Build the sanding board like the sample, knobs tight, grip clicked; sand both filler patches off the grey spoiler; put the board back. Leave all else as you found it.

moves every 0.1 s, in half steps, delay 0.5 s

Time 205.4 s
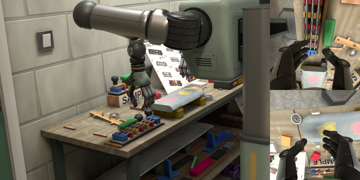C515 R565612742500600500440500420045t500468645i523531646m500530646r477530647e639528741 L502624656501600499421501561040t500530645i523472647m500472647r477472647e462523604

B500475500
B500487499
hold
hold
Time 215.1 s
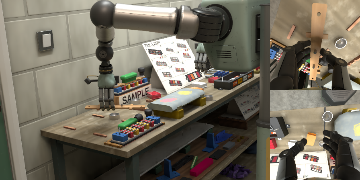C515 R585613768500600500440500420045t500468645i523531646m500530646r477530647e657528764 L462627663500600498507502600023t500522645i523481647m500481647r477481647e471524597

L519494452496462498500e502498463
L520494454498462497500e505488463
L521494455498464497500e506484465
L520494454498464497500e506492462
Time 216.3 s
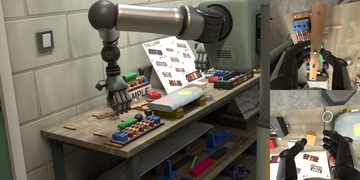C515 R585613767500600500440500420045t500468645i523531646m500530646r477530647e657528764 L475624634507600496432508573023t500522645i523481647m500481647r477481647e473524568

L505518490
L501518494
L502510499
hold
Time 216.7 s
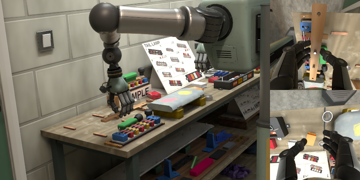C515 R585613767500600500440500420045t500468645i523531646m500530646r477530647e657528764 L476625630508600496424509564023t500522645i523481647m500481647r477481647e474525564

L502498499501500502500
hold
hold
L501498497
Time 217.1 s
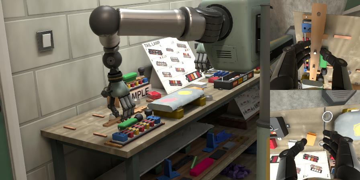C515 R585613767500600500440500420045t500468645i523531646m500530646r477530647e657528764 L477629628509600496421510561023t500522645i523481647m500481647r477481647e474528563

hold
hold
hold
L500498500
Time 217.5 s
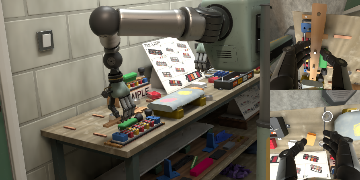C515 R585613767500600500440500420045t500468645i523531646m500530646r477530647e657528764 L477629628508600496421509561023t500522645i523481647m500481647r477481647e474528563

hold
L502498499
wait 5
L516502502
L532506505502500499500
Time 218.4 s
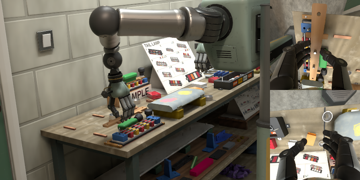C515 R585613767500600500440500420045t500468645i523531646m500530646r477530647e657528764 L477629628508600496421509561023t500522645i523481647m500481647r477481647e474528563

L542508509
L542508509e495496518
L536506508e495496518
L528504506
L516502502
L506500498
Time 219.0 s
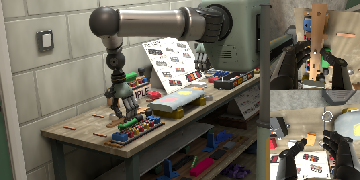C515 R585613767500600500440500420045t500468645i523531646m500530646r477530647e657528764 L481630629509600497421509561023t500522645i523481647m500481647r477481647e474528563

hold
hold
L502500499502502499500
L500504500t500485495r500509496
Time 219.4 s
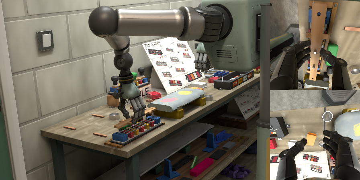C515 R585613767500600500440500420045t500468645i523531646m500530646r477530647e657528764 L488631631509600497422509561023t500522645i523481647m500481647r477481647e473528566

L499508498
L501510497
L502510499
L502508499
L501508497
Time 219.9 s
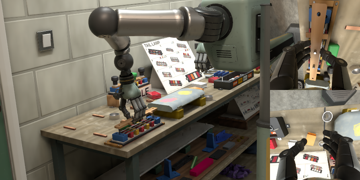C515 R585613767500600500440500420045t500468645i523531646m500530646r477530647e657528764 L488632631509600497422509562023t500522645i523481647m500481647r477481647e473529566

L501508497
L502508499
L502508499
L502510499
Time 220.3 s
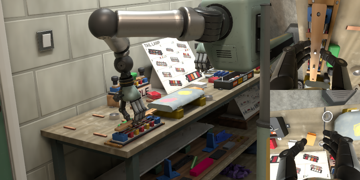C515 R585613767500600500440500420045t500468645i523531646m500530646r477530647e657528764 L488634631509600497422509562023t500522645i523481647m500481647r477482646e472530567

L501510497
L501508497
L502508499
L502506499
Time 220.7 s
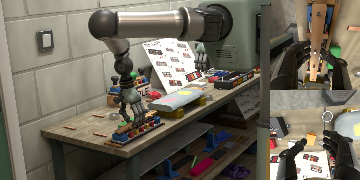C515 R585613767500600500440500420045t500468645i523531646m500530646r477530647e657528764 L488636631509600497422509562023t500522645i523481647m500481647r477482646e472531567

L501498497
L501498497
hold
hold
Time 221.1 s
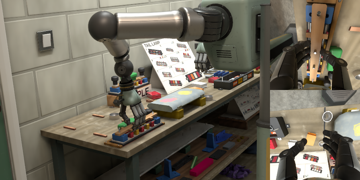C515 R585613767500600500440500420045t500468645i523531646m500530646r477530647e657528764 L488638631509600497422509562023t500522645i523481647m500481647r477482646e472532568

hold
hold
Ri500501500r500501500
Rt500493502i500513502m500508502r500513502
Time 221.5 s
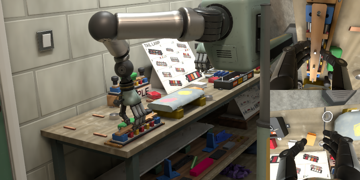C515 R585613767500600500440500420045t500468645i523531646m500530646r477530647e657528764 L488638631509600497422509562023t500522645i523481647m500481647r477482646e472532568

Rt500478504i500531503m500522504r500531503
Rt500468502i500556492m500535501r500556492
Rt500464498i500554485m500535498r500554485
Ri500535485m500524496r500536485
Rt500485497i500514492
Rt500491498i500510492r500511491
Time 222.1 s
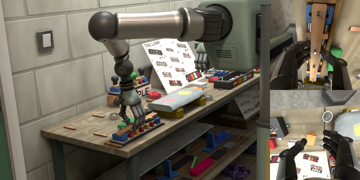C515 R585613767500600500440500420047t500467646i523533647m500532647r477533647e657528764 L488638631509600497422509562023t500522645i523481647m500481647r477482646e472532568

Rt500496499i500508493
R504500502t500500499m500498500 Lt500489496i500506498m500507498r500506498
R511506517498496501500t500506499m500494500 L502500499500502500500t500497499i500502499m500502499r500502499
R520514537495494503500t500508499m500491500 Lt500501500i500499500m500499500r500499500
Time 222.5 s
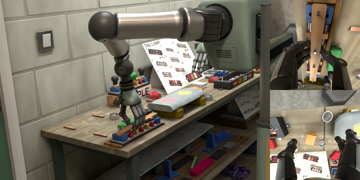C515 R585613767500600500440500420119t500432647i523592638m500569648r477592638e657528764 L488638631509600497422509562023t500522645i523481647m500481647r477482646e472532568

R529522562492490505500t500510499m500490500
R536528581488488508500t500510499m500489500 Lt500501500i500499500m500499500r500499500
R542532590488486508500t500508500m500489500 Lt500501500i500499500m500499500r500499500
R543534591488486508500t500507500m500490500 Lt500504500i500497500m500497500r500497500
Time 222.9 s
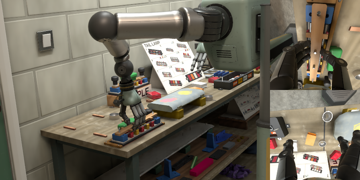C515 R585613768500600500440500420126t500425646i523601630m500573646r477602630e657528764 L488638631509600497422509562023t500522645i523481647m500481647r477481646e472532568

R542532590488486508500t500506500m500495500 Lt500508500i500493500m500493500r500494500
R541530588490486507500t500506500m500497500e462492515 L501496497t500509500
R539528582490486507500t500497500m500496500r500500501e445486519 L501484497t500509501i500496500
R533524572492488505500t500501500i500498502m500489500r500497503e429494520 L498470497501498502500t500508501
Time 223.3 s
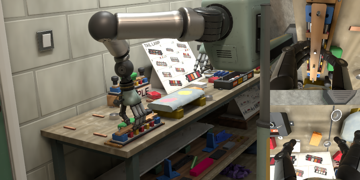C515 R592618783496600492447491416104t500438645i523602629m500559647r477602629e662532762 L488638631509600497423509563026t500523645i523479647m500480647r477480646e472532568

R526518555495490503500t500500499i500501500m500499500r500500501 L495458492t500501500
R516510532497494502500t500505499 L485452481501500502500t500497500
R510502515m500505500r500501499 L470446462502502503500
Rt500503500 L454444449501500504500m500501500
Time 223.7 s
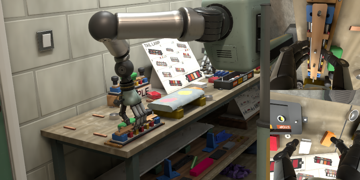C515 R599625799492598483456481412091t500444645i523602629m500552647r477602629e658532764 L488638631509600497423509563035t500526644i523474647m500474647r477475646e472532568

Rr500502498 L444448436502500506500
L438454431503500508500e535494429
L437460433502500506500
L442464440502500506500
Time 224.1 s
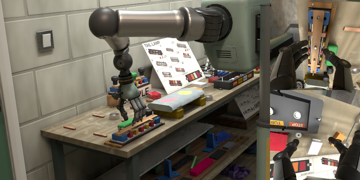C515 R605629813490596476463474411086t500445645i523603629m500549647r477602630e645532768 L485629629508600498422507562041t500531645i523473647m500472647r477474646e475528560

L458474454
L473482470501500504500
L488492486
hold
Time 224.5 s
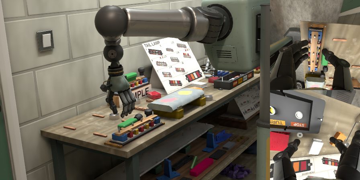C515 R605629813490597476463474411086t500447645i523603629m500551647r477601631e645532768 L473618615503600500422503562038t500529645i523473647m500473647r477474646e482527544

L501500497500500500500
hold
R501498497
hold
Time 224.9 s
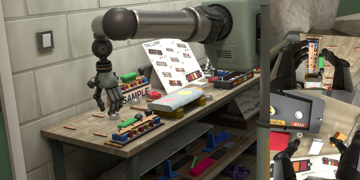C515 R605629813490597476463474411086t500447645i523603629m500551647r477601631e645532768 L465613607501600501422500562038t500529645i523473647m500473647r477474646e486529538

L502498499
hold
hold
R501500497
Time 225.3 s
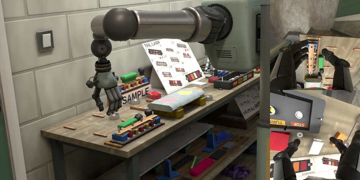C515 R605629813490597476463474411086t500447645i523603629m500551647r477601631e645532768 L464613607500600500422500563038t500529645i523473647m500473647r477474646e486529538

R501512497
R498524497
R496534498
R494540499e483526507
R496536498e484526505
R499528496500500500500e488516503
R501514497e491510501
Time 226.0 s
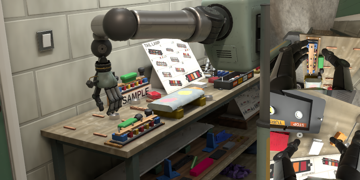C515 R605631813490597476463474411086t500447645i523603629m500551647r477601631e645532768 L464613607500600500422500563038t500529645i523473647m500473647r477474646e486529538

R501502497
hold
hold
hold
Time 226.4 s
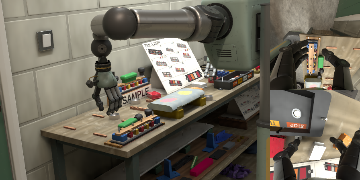C515 R603639812490597476463474411086t500447645i523603629m500551647r477601631e642537769 L464612607500600501422500563038t500529645i523473647m500473647r477474646e486528538

R502502499
R502506499
R501508497
R501510497
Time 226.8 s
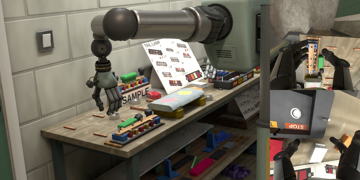C515 R603641812490597476463474411086t500447645i523603629m500551647r477601631e642538769 L464613607500600500422500563038t500529645i523473647m500473647r477474646e486529538

R502498496
hold
R502498499
hold
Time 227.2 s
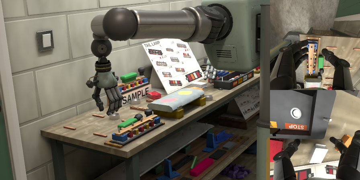C515 R603642812490597476463474411086t500447645i523603629m500551647r477601631e641538769 L464613607500600500422500563038t500529645i523473647m500473647r477474646e486529538

hold
hold
hold
hold
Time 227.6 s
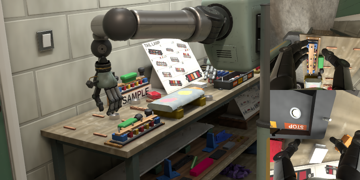C515 R603642812490597476463474411086t500447645i523603629m500551647r477601631e642538769 L464613607500600500422500563038t500529645i523473647m500473647r477474646e486529538

R501500497
R496502491
R492502484
R490502478
R489500476
R489500476
R487502477
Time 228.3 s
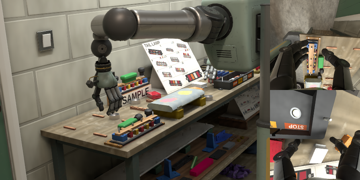C515 R603642812490597476463474411086t500447645i523603629m500551647r477601631e641539769 L464613607500600500422500563038t500529645i523473647m500473647r477474646e486529538

R487502477
R489500476
R489500476
R487500477
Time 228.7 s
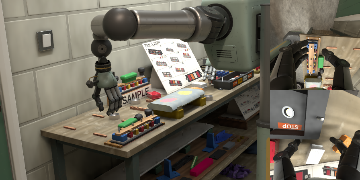C515 R601642809490597477463475411086t500447645i523603629m500551647r477601631e644538768 L464613607500600501422500563038t500529645i523473647m500473647r477474646e486529538

R489502479
R489500479
R490500478
R491500479
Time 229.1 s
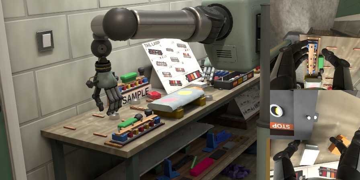C515 R598642804491597477463475410086t500447645i523603629m500551647r477601631e646538768 L464613607500600501422500563038t500529645i523473647m500473647r477474646e486529538

R494500487
Rt500501500
hold
hold
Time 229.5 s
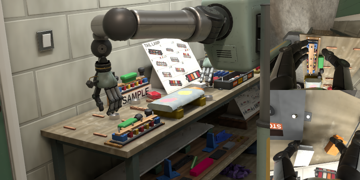C515 R595642799491597477463475411086t500447645i523603629m500551647r477601631e648538767 L464613607500600500422500563038t500529645i523473647m500473647r477474646e486529538

hold
R503500498
R502496499500500500500t500502500m500498500r500502498
R502486499t500506500m500494500
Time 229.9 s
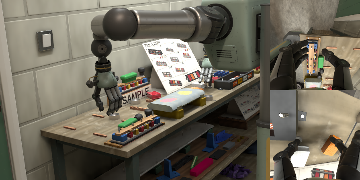C515 R594642797490597476463474411085t500448645i523603629m500551647r477601631e648538767 L464613607500600500422500563038t500529645i523473647m500473647r477474646e486529538

R502476499500498500500t500509497m500491497
R504472502500496500500t500511493m500489492
R505474508502492499500t500508493m500489488
R508480516506488498500t500506492m500490487
R510488522508484497500t500507490m500490491
R513496527508480497500t500509491m500491496
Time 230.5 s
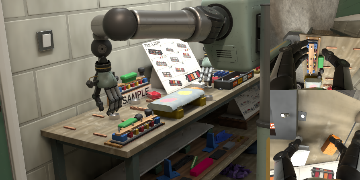C515 R594640798491597476463475411079t500451645i523603629m500547647r477600631e649538767 L464613607500600500422500563038t500529645i523473647m500473647r477474646e486529538

R514500529508478497500t500508493m500497498
R514504525508482497500t500506497m500497499
R509504518506486498500t500504500
R509504513504488499500t500495506i500499501m500496499
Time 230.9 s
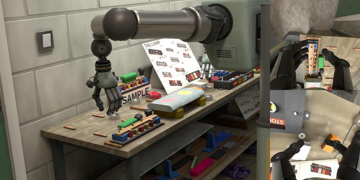C515 R595636800493597478469477408054t500461637i523603629m500533633r477600632e649536767 L464613607500600500422500563038t500529645i523473647m500473647r477474646e486529538

R505502508504492499500t500492506m500500501
Rt500497500m500499501
R502500499t500502497
hold
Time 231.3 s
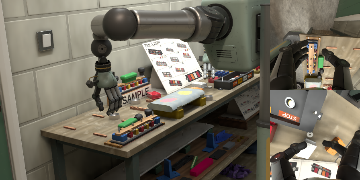C515 R598637806497598483483483403038t500471628i523603629m500527630r477600632e646536768 L464613607500600500422500563038t500529645i523473647m500473647r477474646e486529538

Rt500503498i500500499
Rt500503499
Rt500504500i500501499m500501500r500504497
Rm500500499
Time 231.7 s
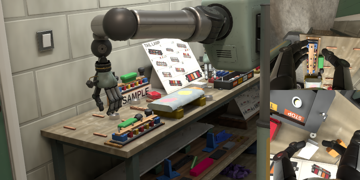C515 R598637808499599485487485402041t500466632i523602630m500525631r477600632e645536768 L464613607500600500422500563038t500529645i523473647m500473647r477474646e486529538

Rr500502498
hold
hold
R498516497
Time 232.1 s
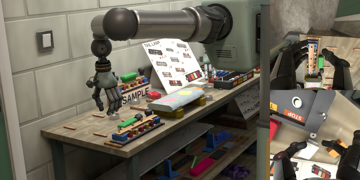C515 R599637808499599485487485402037t500470629i523601630m500525631r477600632e645536768 L464613607500600500422500563038t500529645i523473647m500473647r477474646e486529538

R497534495498500501500
R499544496
R501542497
R501532497
R501522497
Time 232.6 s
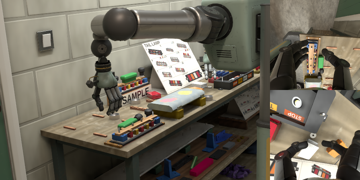C515 R599637808499599485487485402034t500473629i523603629m500525630r477603629e645536768 L464613607500600500422500563038t500529645i523473647m500473647r477474646e486529538

R501510497
R502502499
hold
hold
